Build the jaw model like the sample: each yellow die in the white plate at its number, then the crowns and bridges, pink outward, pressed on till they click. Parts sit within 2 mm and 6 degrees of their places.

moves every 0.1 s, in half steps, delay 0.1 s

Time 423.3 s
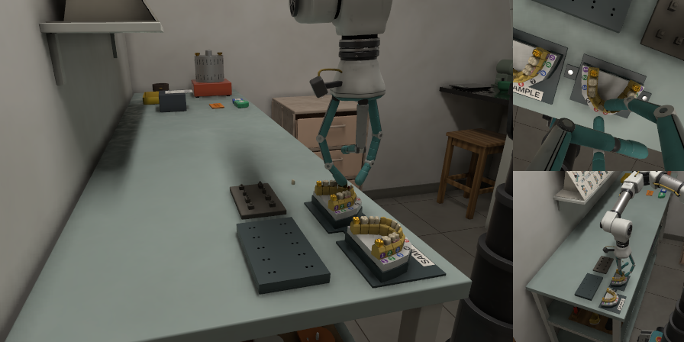C521 R543561391504600500496500600044t500554654i513508699m487508700e524459473

R473472551499474502500
R453478586498456503500
R437488614498442503500e558492625
R426506633500432504500
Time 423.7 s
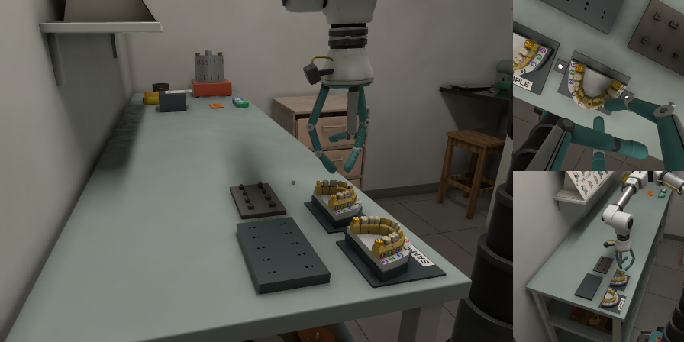C521 R538557400503600500481501598044t500554654i513508699m487508700e527457481

R424522638500430504500
R430538626500436504500
R442548605501446503500
R461554572501462503500
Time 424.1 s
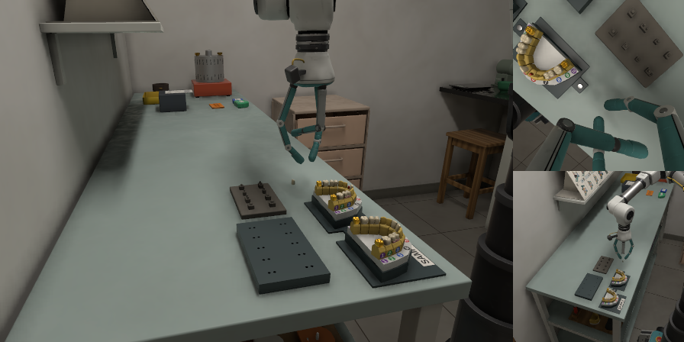C521 R526561420501600499449501586044t500554654i513508699m487508700e538458501

R478550543501476503500
R490536522
R498520508502494501500
hold
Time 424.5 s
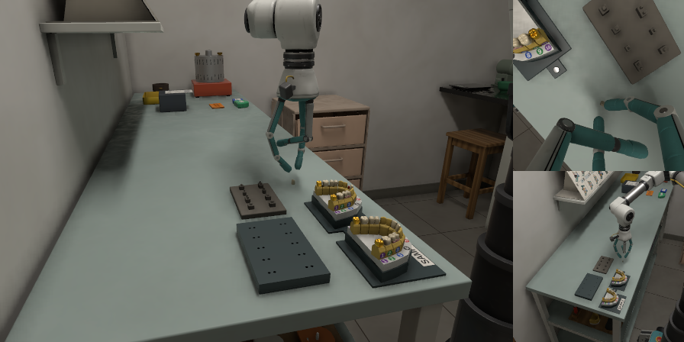C521 R522568428500600499438501578044t500554654i513508699m487508700e542462507

hold
R501498498
hold
R501498498
R501510498
R501522498500498500500e498508496
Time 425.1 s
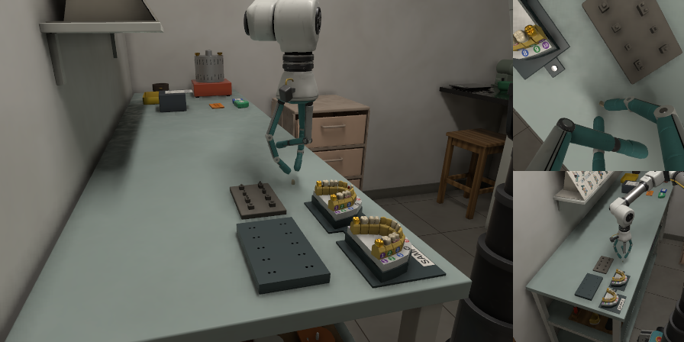C521 R522569428500600500437500578044t500554654i513508699m487508700e542462507

R501528498e495508493
R501528498
R501520498
R503516499
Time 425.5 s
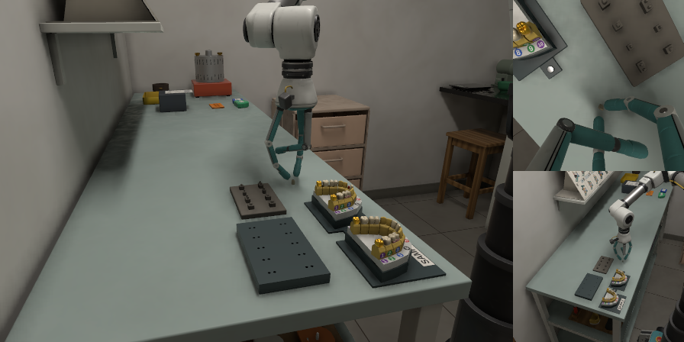C521 R522573428500600500437500577044t500554654i513508699m487508700e541463506

hold
hold
hold
hold
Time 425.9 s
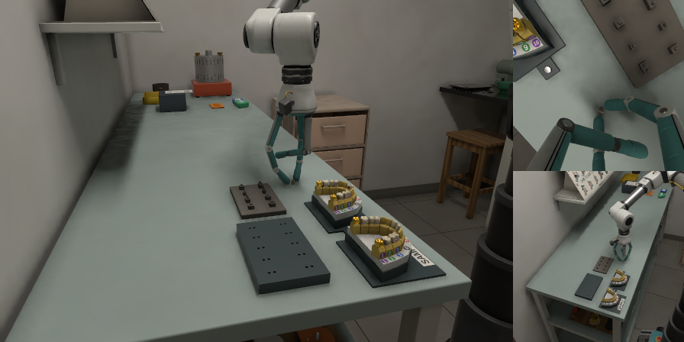C521 R522575428500600500436500577044t500554654i513508699m487508700e541464506

Ri499499501m501499501
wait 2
Ri499499501m502499500
Ri498499501m503498500
Ri498499500
Ri497498499m503498499
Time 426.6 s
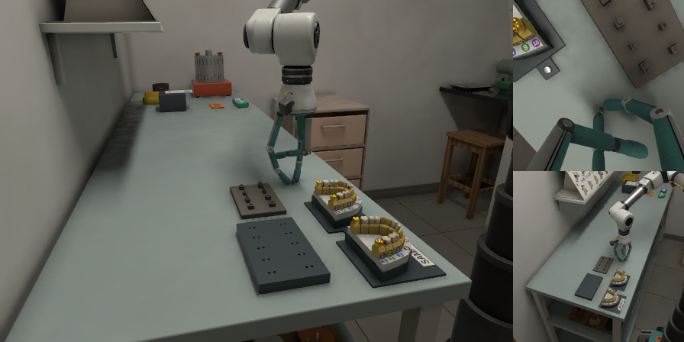C521 R522575428500600500436500577040t500554654i511507701m490506701e541464506

Ri497498499m503498499
Rm503498499
Ri497499500
Ri497499500m502499500
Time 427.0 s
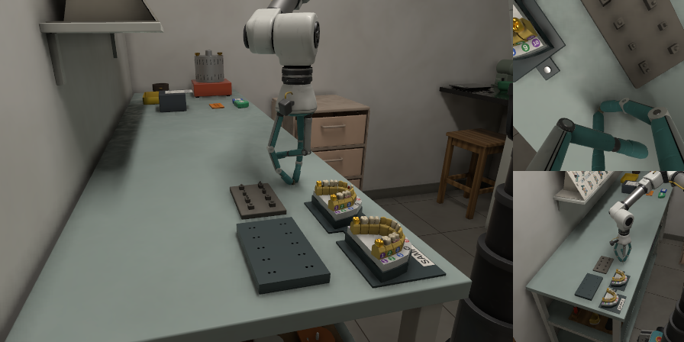C521 R522575428500600500436500577035t500554654i509505700m493504700e541464506

Ri497499499
Ri496498499m503499500
Rm504500499
hold
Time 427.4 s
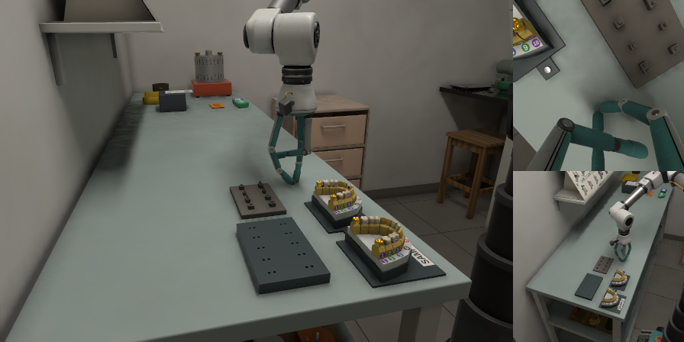C521 R522575428500600500436500577033t500554654i507504700m493503700e541464506

Rm503501499
R501500498i497500499m502500499
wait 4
R504496498
R504494498
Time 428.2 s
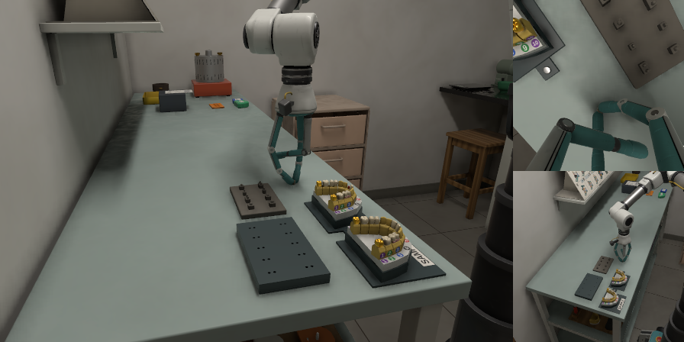C521 R522575428500600500436500577033t500554654i507503700m493503700e541464506

R504490498
R503488499
R501482498
R501478498
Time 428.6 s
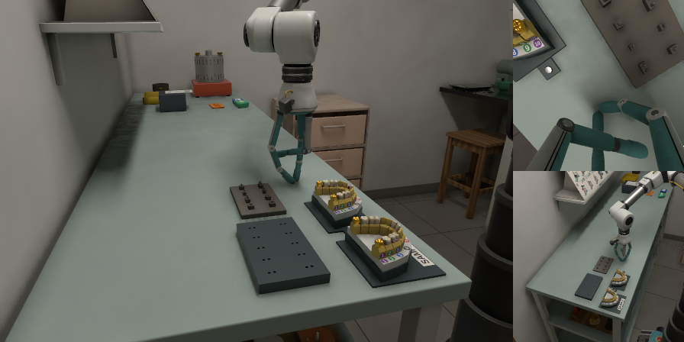C521 R522574428500600500436500577033t500554654i507503700m493503700e541464506

R501472498
R504468498
R504474498
R504482498
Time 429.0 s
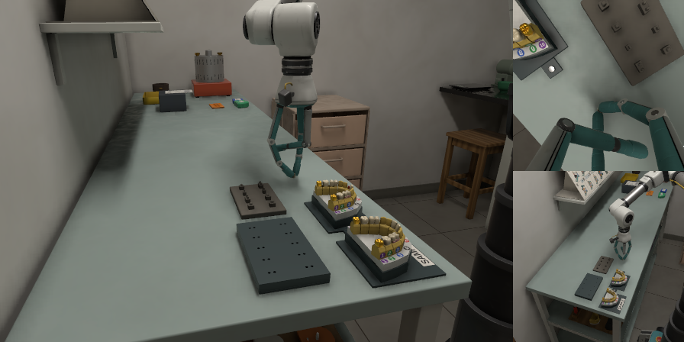C521 R522570428500600500437500577033t500554654i507503700m493503700e541463507

hold
hold
hold
hold
R505484496502510501500
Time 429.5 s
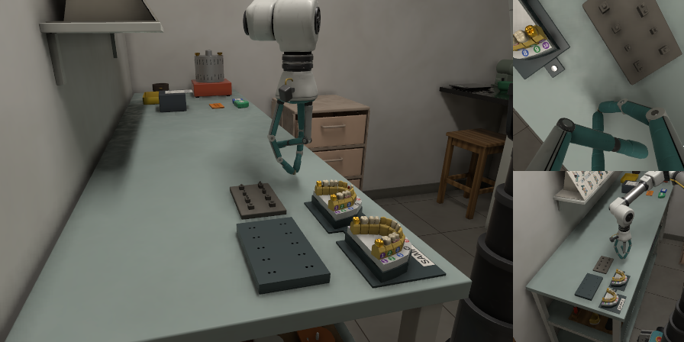C521 R522569428500600500436500577033t500554654i507503700m493503700e542462507

R508470491502524501500
R512462484502546501500
R517460475500566500500
R522464466500590500500e493484492
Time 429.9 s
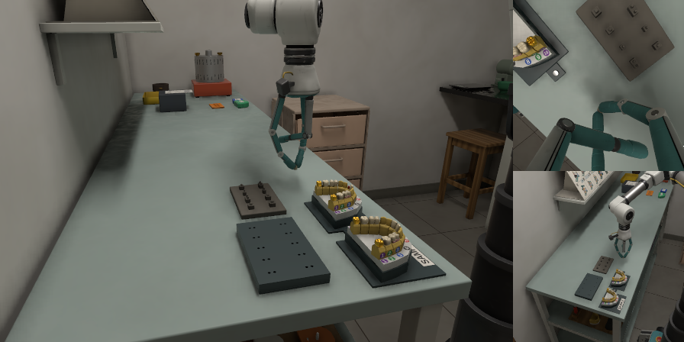C521 R523565427500600500448500585033t500554654i507503700m493503700e542461507

R525468461500608500500e488484484
R526472458502620501500e484486479
R527474456502626501500e481490473
R530480455502628501500e478492469
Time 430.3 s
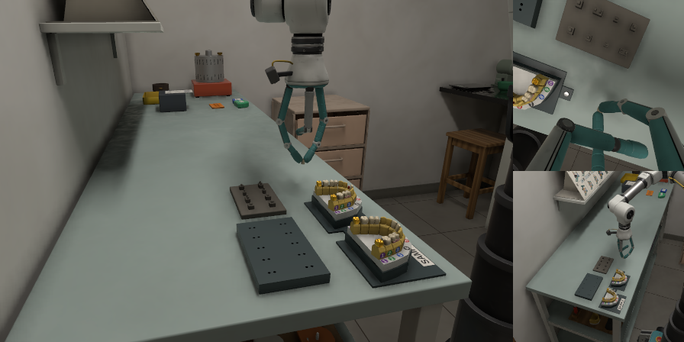C521 R526560421500600500500500600033t500554654i507504700m493503700e540458504

R530484455500628500500e481494473
R530488455500630500500e480496470
R530490455500630500500e480498466
R528490454502630501500e479498465
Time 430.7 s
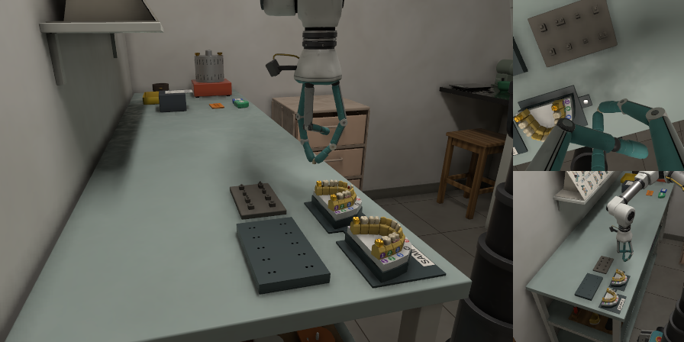C521 R530558415500600501563499578033t500554654i507504700m493503700e536457498

R530492455502630501500e479498460
R528492454502630501500e479498460
R530494455502630501500e480500463
R530498455500628500500e481502464
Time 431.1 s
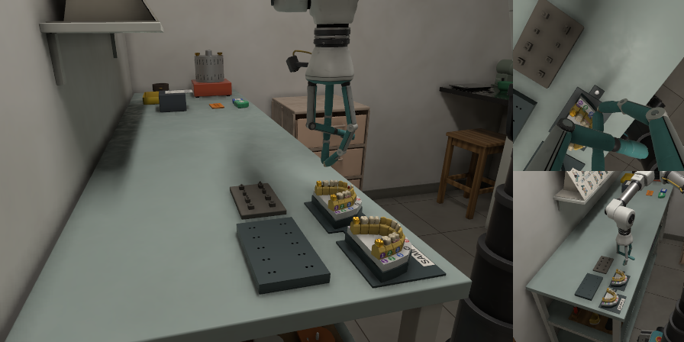C521 R534557408500600501598499521033t500554654i507504700m493503700e532456491

R529500457500628500500e482500462
R527502456502628501500e481504457
R527502456502628501500e482506455
R526504459502616501500e484508463
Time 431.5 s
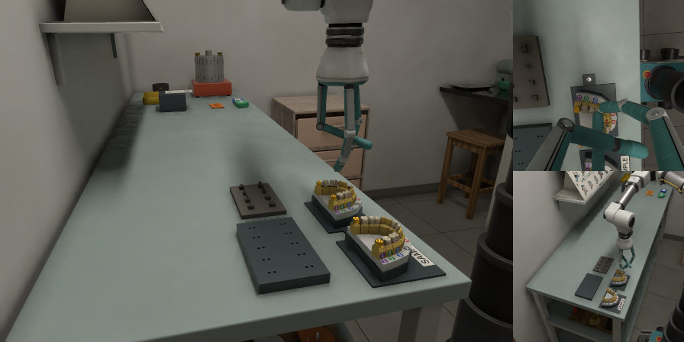C521 R538557401501600501589500455033t500554654i507504700m493503700e529456484

R523506465502602501500e487508467
R520508472500580500500
R516510479500560500500
R510508487500536500500
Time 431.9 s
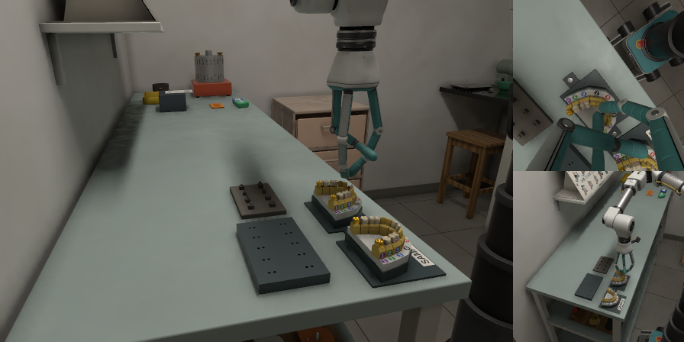C521 R542559396501600502555501416033t500554654i507504700m493503700e526457478

hold
hold
hold
hold
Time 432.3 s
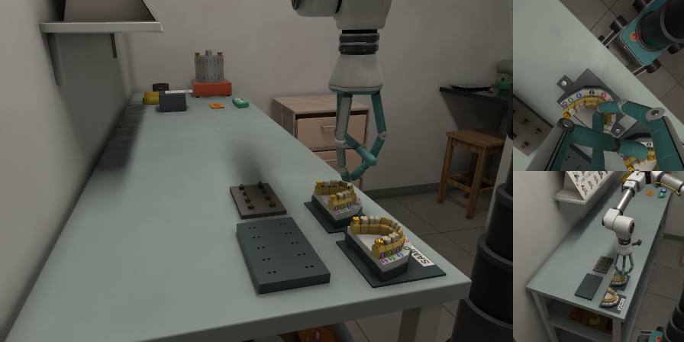C521 R542560395502600501545501410033t500554654i507504700m493503700e525458476

hold
R503504499500502500500
R503508499
R503510499
R503510499
R504508498
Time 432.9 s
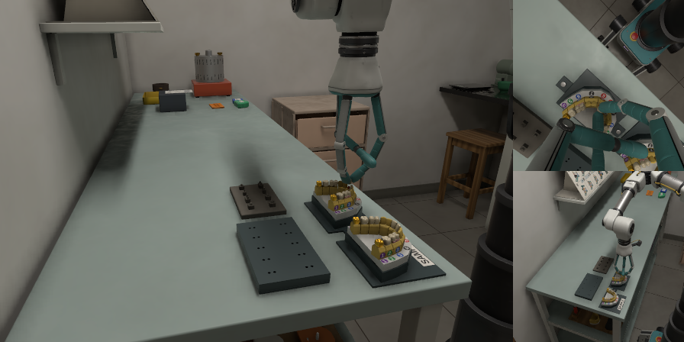C521 R542561395502600501544500410033t500554654i507504700m493503700e525459476

R504506498
R501506498
R501504498
hold
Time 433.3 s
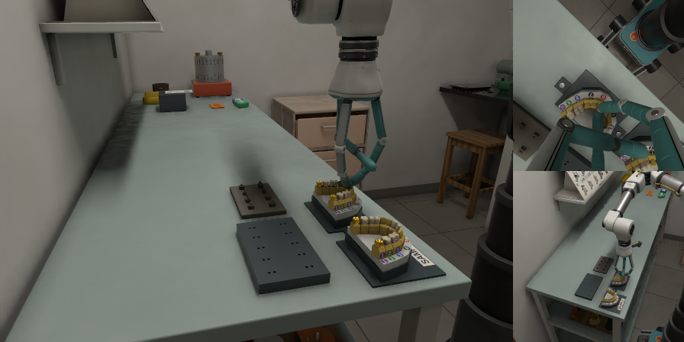C521 R542562395502600501544500410033t500554654i507504700m493503700e525460476

hold
hold
Ri501501500m499501500
hold
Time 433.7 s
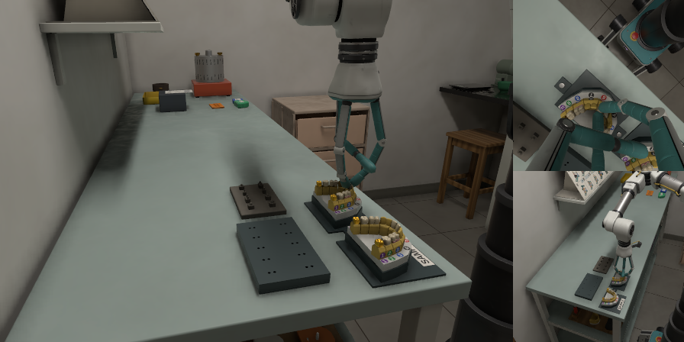C521 R542563395502600501544500410033t500554654i507504700m493503700e525460476

Ri501501500m499501500
Ri501501500m499501500
Ri501501500m499501500
Ri501501500
